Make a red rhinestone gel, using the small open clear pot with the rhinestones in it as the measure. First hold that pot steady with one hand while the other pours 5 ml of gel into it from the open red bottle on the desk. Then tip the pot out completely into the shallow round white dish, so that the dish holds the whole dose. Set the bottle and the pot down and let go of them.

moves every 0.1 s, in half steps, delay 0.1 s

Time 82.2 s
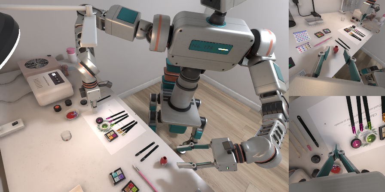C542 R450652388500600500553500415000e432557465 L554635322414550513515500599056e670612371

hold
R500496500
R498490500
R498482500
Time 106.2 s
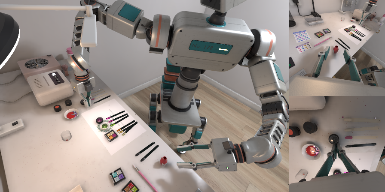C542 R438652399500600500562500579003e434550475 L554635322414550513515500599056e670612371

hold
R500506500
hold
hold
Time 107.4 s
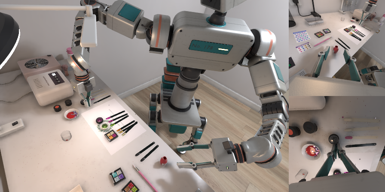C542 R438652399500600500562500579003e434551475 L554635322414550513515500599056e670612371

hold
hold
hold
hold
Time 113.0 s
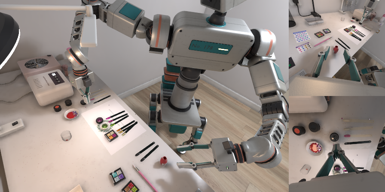C542 R437645399501600500562500579005e435548477 L554635322414550513515500599056e670612371

R493510488
R491516486502502500500
R493522486
R495526488
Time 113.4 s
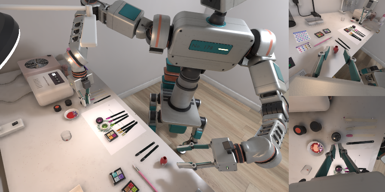C542 R436647397500600500562500579013e435549475 L554635322414550513515500599056e670612371

R494528492500500502500
R498524496
R500520498
R500512500
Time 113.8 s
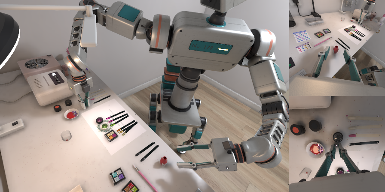C542 R436651396500600501562500578013e434552473 L554635322414550513515500599056e670612371

R500508500500500500496
hold
R500506500
R500506500500500500490
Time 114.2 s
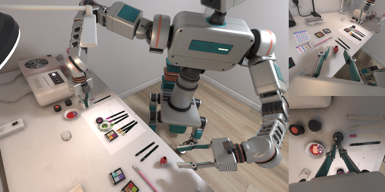C542 R436652396500600500562500578009e434553472 L554635322414550513515500599056e670612371

R500506500
R500504500
hold
hold
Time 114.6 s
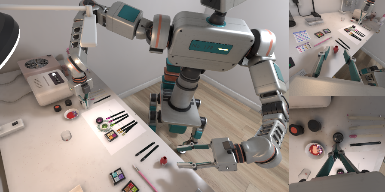C542 R436652396500600500562500578000e434553472 L554635322414550513515500599056e670612371

hold
hold
hold
R500502500
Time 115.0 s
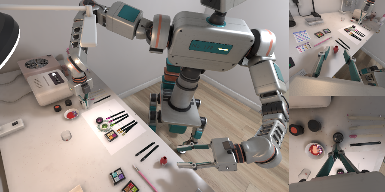C542 R436652396500600500562500578000e434553472 L554635322414550513515500599056e670612371

R500498500
R500492500
R500482500
R500472500e504494510
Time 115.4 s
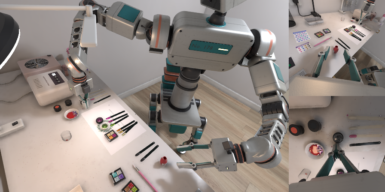C542 R436652396500600500562500578000e434553472 L554635322414550513515500599056e670612371

R500468500e503494512
R500468500e504494510
R500472500e502496508
R500478500e502494506
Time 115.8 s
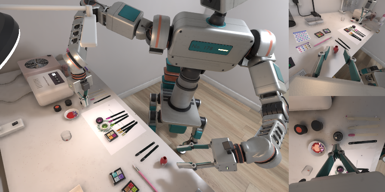C542 R436647396500600500562500578000e434551474 L554635322414550513515500599056e671612371

hold
hold
hold
hold
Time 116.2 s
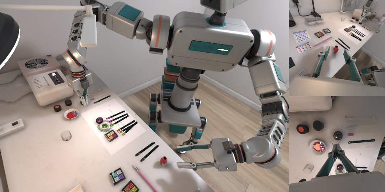C542 R436645396500600500562500578000e434551475 L554635322414550513515500599056e671612371

hold
hold
hold
hold
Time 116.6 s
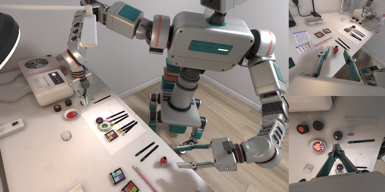C542 R436645396500600500562500578000e434551475 L554635322414550513515500599056e671612371

hold
hold
hold
hold
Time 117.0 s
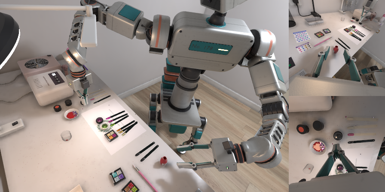C542 R436645396500600500562500578000e434551475 L554635322414550513515500599056e671612371

hold
hold
hold
hold
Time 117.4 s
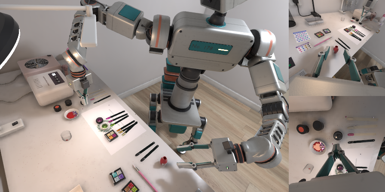C542 R436645396500600500562500578000e434551475 L554635322414550513515500599056e671612371

hold
hold
hold
hold
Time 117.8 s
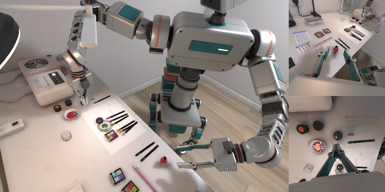C542 R436645396500600500562500578000e434551475 L554635322414550513515500599056e671612371

hold
hold
hold
hold
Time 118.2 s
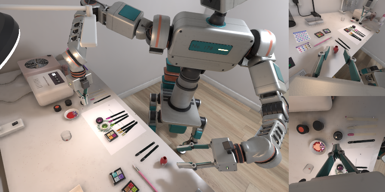C542 R436645396500600500562500578000e434551475 L554635322414550513515500599056e671612371

hold
hold
hold
hold
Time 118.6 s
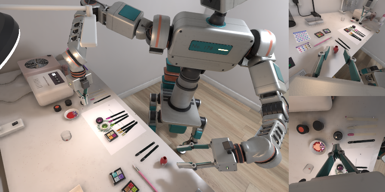C542 R436645396500600500562500578000e434551475 L554635322414550513515500599056e671612371

hold
hold
hold
hold
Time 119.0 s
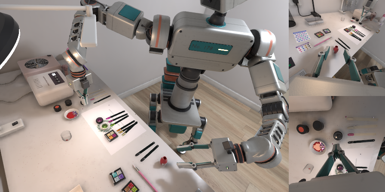C542 R436645396500600500562500578000e434551475 L554635322414550513515500599056e671612371

hold
hold
R498502498500500500509
R496502496500500500511
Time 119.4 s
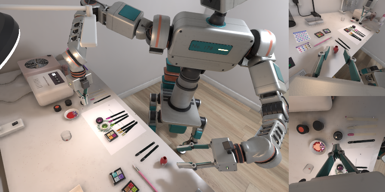C542 R436645396500600500562500578000e434551475 L554635322414550513515500599056e671612371

R490506494
R486510489
R485516487
R487522487
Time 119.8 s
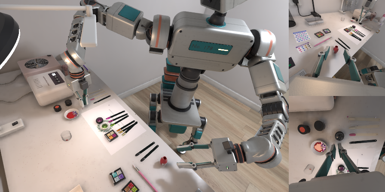C542 R434646394500600500562500578011e434552474 L554635322414550513515500599056e671612371

R488526489
R492526494
R496524496
R498520498498500500500
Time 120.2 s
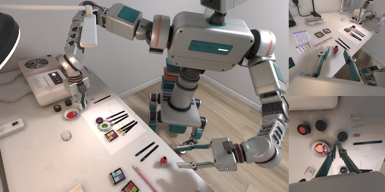C542 R432650393500600501562500578011e433554471 L554635322414550513515500599056e671612371

R500514500
hold
hold
hold
